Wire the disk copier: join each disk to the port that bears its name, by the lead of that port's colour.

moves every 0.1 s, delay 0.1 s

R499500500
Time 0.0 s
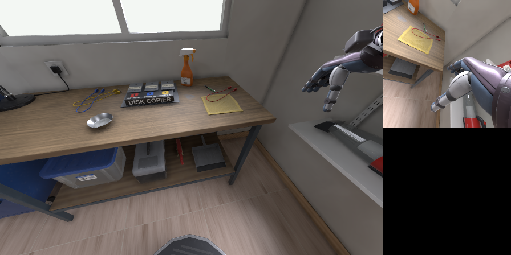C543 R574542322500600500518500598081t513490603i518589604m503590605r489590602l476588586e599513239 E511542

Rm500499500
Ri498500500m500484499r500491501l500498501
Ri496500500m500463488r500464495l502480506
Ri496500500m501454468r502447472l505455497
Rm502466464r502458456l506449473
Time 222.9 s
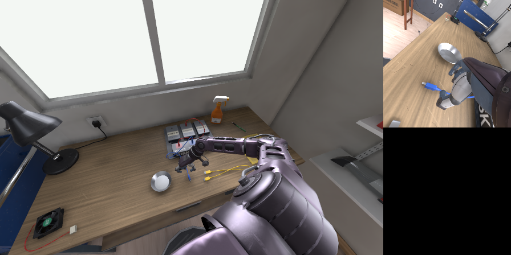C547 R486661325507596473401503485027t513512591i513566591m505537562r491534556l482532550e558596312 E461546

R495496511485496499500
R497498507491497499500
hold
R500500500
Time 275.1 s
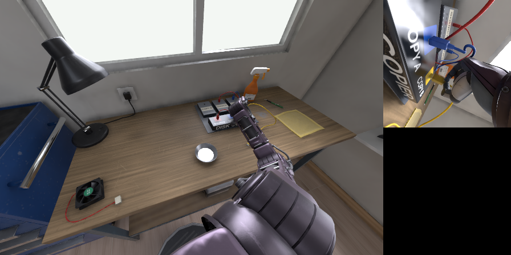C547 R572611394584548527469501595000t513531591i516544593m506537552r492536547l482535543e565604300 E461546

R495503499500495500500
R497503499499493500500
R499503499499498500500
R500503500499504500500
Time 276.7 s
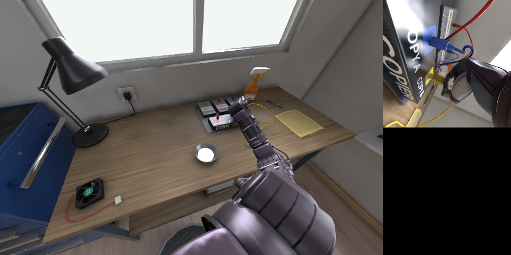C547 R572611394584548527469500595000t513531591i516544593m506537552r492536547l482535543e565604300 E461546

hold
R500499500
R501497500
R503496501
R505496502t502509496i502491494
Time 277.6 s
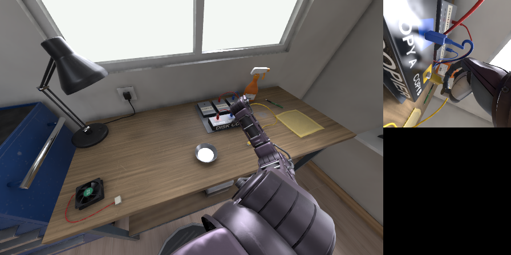C547 R574610395583548527469501595000t515533590i518541591m506537553r492536547l482535543e566603300 E461546

Rt501505498i499495497
Rt501506497i499494496
Rt501507497i499493496
Rt501508496i500492495
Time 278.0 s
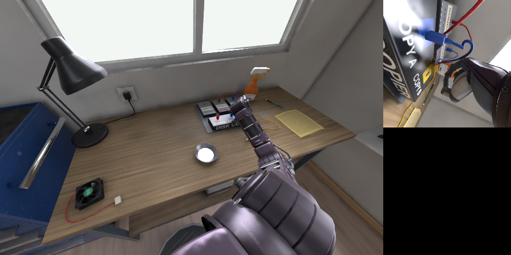C547 R574610395583548527469501595000t514533590i518541591m506537553r492536547l482535543e566603300 E461546

Rt502509495i501491494m500500499
R499494499t502506497i501494495m500500501r500500501
R499486499t501496501i499507499m500499504r500499503l501499503
R499479500t500483501i497520500m500498506r500498507l501498506
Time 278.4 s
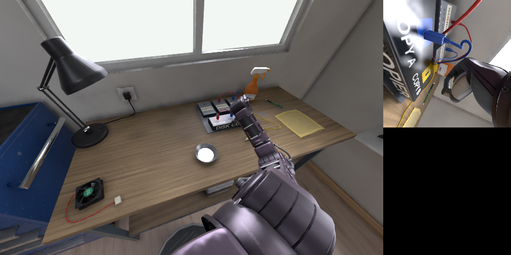C547 R574608395584548527469501595000t514533590i516542591m506537554r492535548l482534544e566602300 E461546

R499475500t499481501i497523501m500500505l500499504
R500477499t499485500m499500505
R500481499t500493499m499501504r500500502l500500501
R499487499
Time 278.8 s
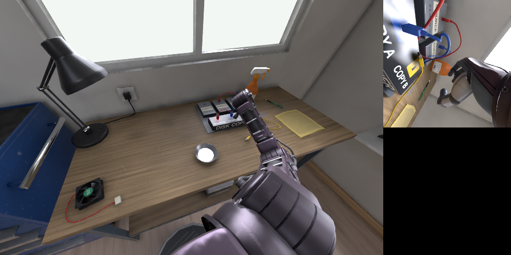C547 R574600395583548527469501595024t513514591i513565592m505536561r492534554l482533548e567599303 E461546

Rl500500501
Rl500500501
Rl500500501
hold
B500499500
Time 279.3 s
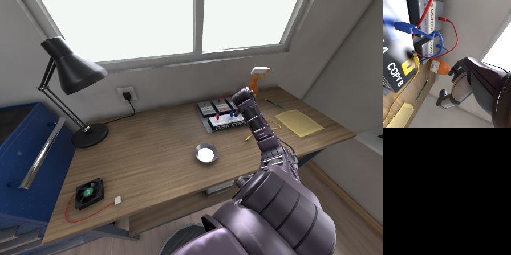C547 R574598395583548527469501595025t513513590i513565592m505537562r492534555l482533550e567598303 E461546

B497491500
B492478500
B487465499
B484459499
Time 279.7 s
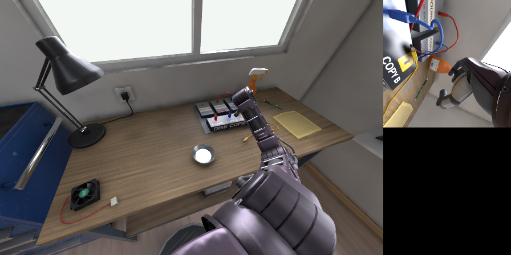C547 R574598395584548526469501595025t513513590i513565592m505537562r492534555l482533550e569598303 E461546

B485461499
B489469500
B494482500
hold
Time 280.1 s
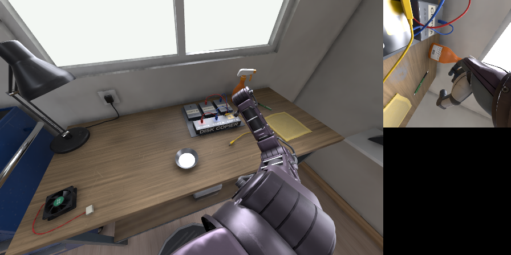C547 R573599394583549527469501595025t513513590i513565592m505537562r492534555l482533550e566598303 E461546

R496498499
hold
hold
hold
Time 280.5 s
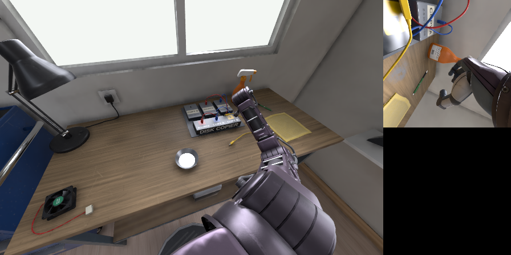C547 R574598395584548527469501595025t513513590i513565592m505537562r492534555l482533550e568598303 E461546

hold
hold
hold
hold
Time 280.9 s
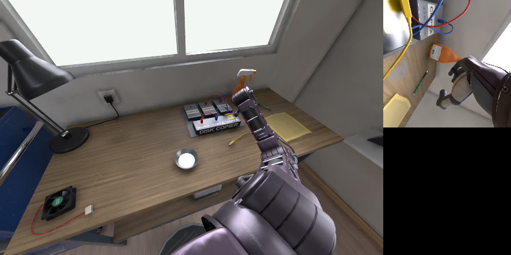C547 R574598395584548527469501595025t513513590i513565592m505537562r492534555l482533550e567598303 E461546

R497501498506498505500
R494502497512496510500
R492502495517495516500
R491501494519493520500
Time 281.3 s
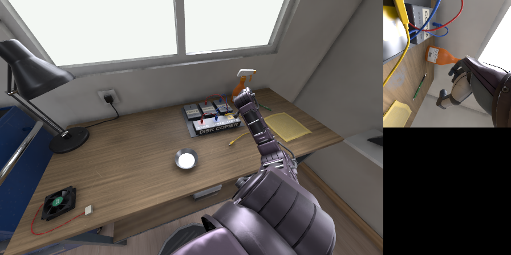C547 R572599394576554537466484593025t513513590i513565592m505537562r492534555l482533550e567603298 E461546

R491500494518492523500
R493499495516491524500
R494499496513490526500
R494499496509490528500
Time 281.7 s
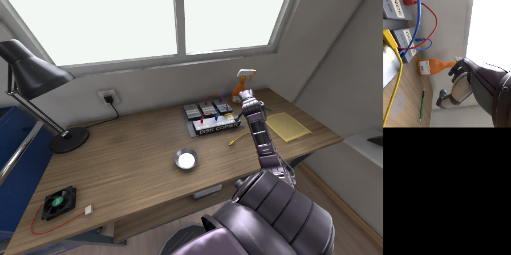C547 R568600393550565557466454582025t513513590i513565592m505537562r492534555l482533550e565610290 E461546

R494499496505490529500
R495500497500490529500
R495500498496490529500
R495501499492490529500
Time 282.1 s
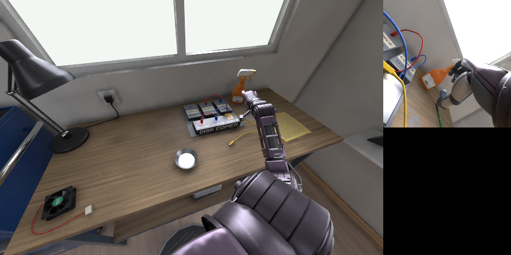C547 R565600392513577563477441577025t513513590i513565592m505537562r492534555l482533550e569609287 E461546

R496502499487491527500
R496503500484492525500
R496504501480494523500
R496506501477495521500
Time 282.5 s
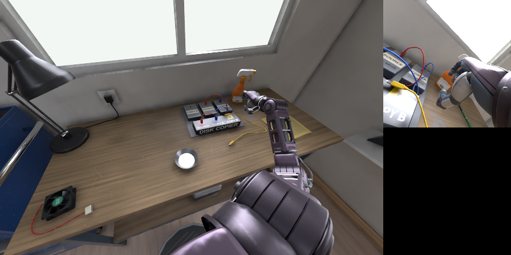C547 R563602392482586549487449585025t513513590i513565592m505537562r492534555l482533550e573604289 E461546

R496507501474497518500
R495508502473498515500
R495508502473500511500e504468525
R495510502475501508500e506465521
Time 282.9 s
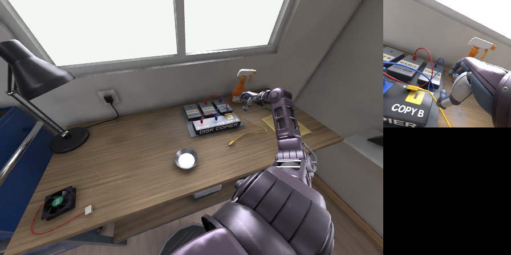C547 R560605392458590512492483598025t513513590i513565592m505537562r492534555l482533550e575591300 E461546

R495512501483501504500e504475514
R496513500491501502500
R496510499
hold
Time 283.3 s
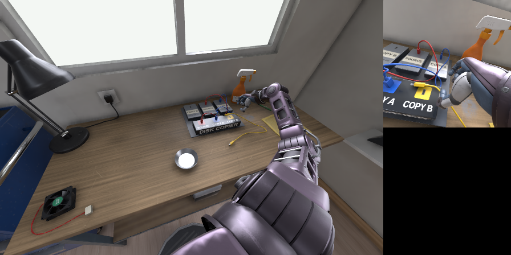C547 R559610391454589497494500600025t513513590i513565592m505537562r492534555l482533550e576585304 E461546

hold
hold
hold
R494503499500495501500t501510500i501495500
R488507498499489503500
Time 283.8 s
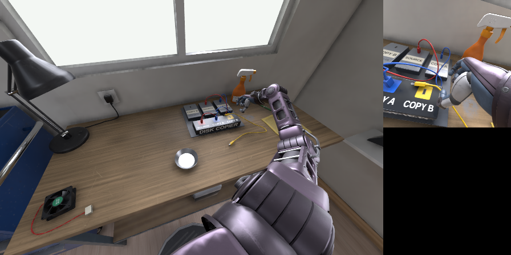C547 R558611391454589497492500600023t514515591i513564592m505537562r492534555l482533550e576585304 E461546

R482511498499483505500i501495500e491493514
R479514498498480506500t500501500i500495500e488488518
R480515498499481506500t499497500i500495500e485489520
R482514497499484505500t500499500e483493519
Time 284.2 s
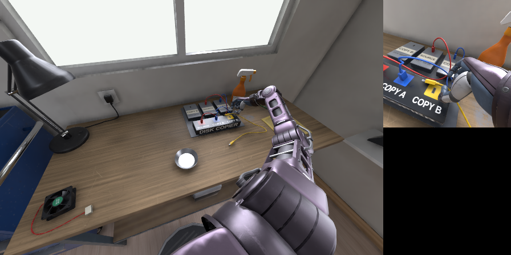C547 R551616390450585483468501595013t514521591i514557592m505537562r492534555l482533550e571582311 E461546

R487514497500490503500t500502500e487498513
R493514497500495502500t500502499i500497498e491501507
R497510498t501507497i502491496m500500498r500500498l501500499
R498504498500500500500t500501499i500497499m501500500r500499500l501500500
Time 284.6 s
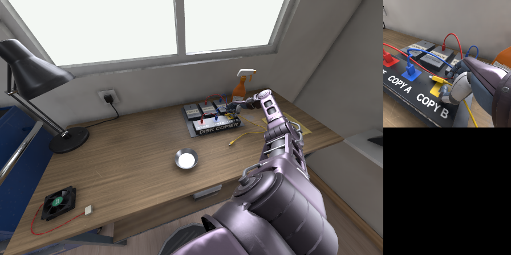C547 R547621390449583477459499591008t514524589i515553590m505537562r492534555l482533549e567582314 E461546

Rt500499501i499503501m500500501r500500501l500500501
Rt500498502i499505502r500500501
hold
hold
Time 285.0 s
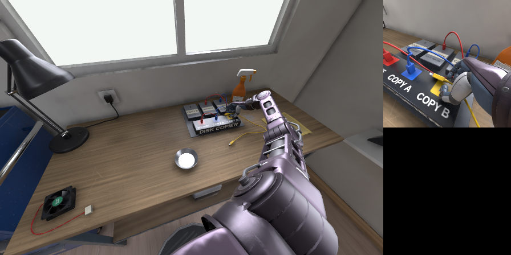C547 R547621390449583478459500591009t514524590i515555591m505537562r492534555l482533550e568582314 E461546

Rt500499500
hold
hold
hold
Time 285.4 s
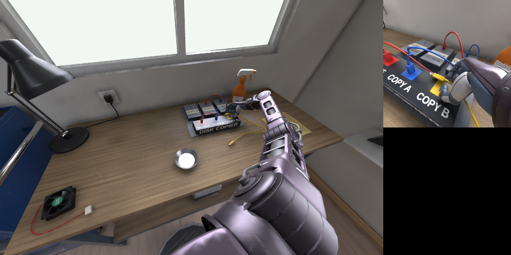C547 R547621390449583478459500591010t515523590i515555591m505537562r492534555l482533550e568582314 E461546

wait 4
Rt500501500i500499500
Rt500505500i500495500
R499499499
Ri501495500
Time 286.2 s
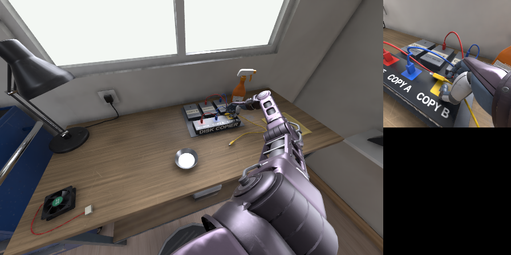C547 R547621390449583478459500591005t515527590i515552592m505537562r492534555l482533550e568582314 E461546

Ri501495500
Ri501495500
Rt500496500i500495500
Ri500495500
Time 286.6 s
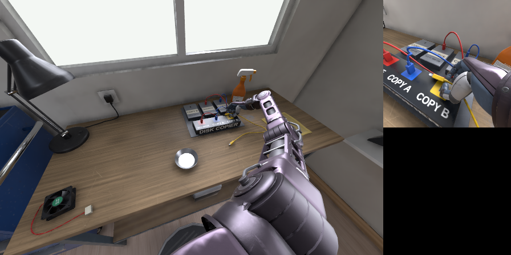C547 R547621390449583478459500591001t515528590i516546592m505537562r492534555l482533550e568582314 E461546

Ri501495499
Ri501495499
Ri501495498
Rt500502499i500499499
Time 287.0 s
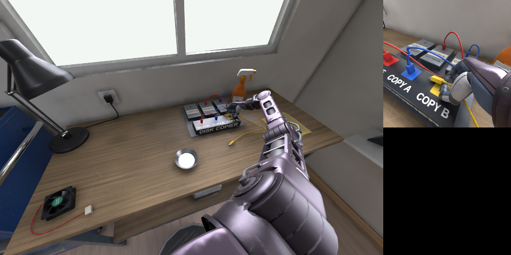C547 R547621390449583478459500591002t515524590i517541591m505537562r492534555l482533550e568582314 E461546

Rt500505498i500498498m500500498r500500498l500500498
Rt500505499m500500497l501500498
Rt500503500i500498499r500500497l501500498
Rt500503500i500497499m500500497l500500498
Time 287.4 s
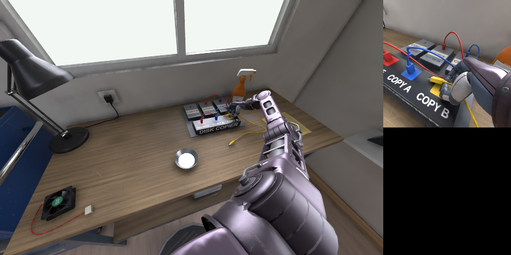C547 R547621390449583478459500591000t514527590i516541591m505537560r492534553l482533548e568582314 E461546

Rr500500498l500500498
Rt501504499i501496498m500500498r500501498
Rm500500498l500501499
Rl500501499
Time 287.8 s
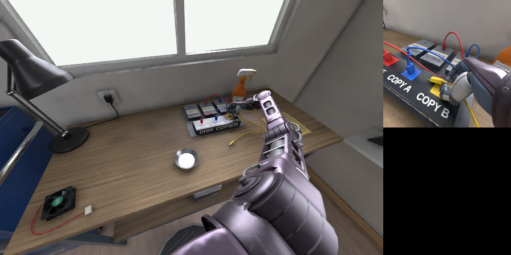C547 R547621390449583478459500591000t514527590i516541591m505537558r492534551l482533546e568582314 E461546

Rt500504499r500501499
Ri500495497l500500499
Rm500500499
Rt501505498r500500499
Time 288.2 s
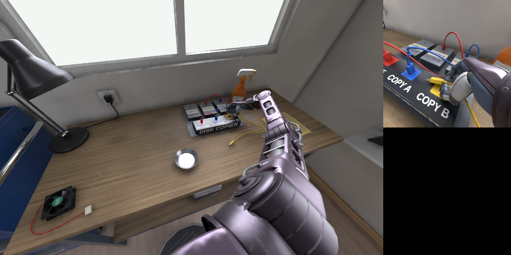C547 R547621390449583478459500591000t514527590i516541591m505537556r492535550l482534545e568582314 E461546

hold
hold
Rm500500499l500501499
R499499498r500500499
Ri501495497
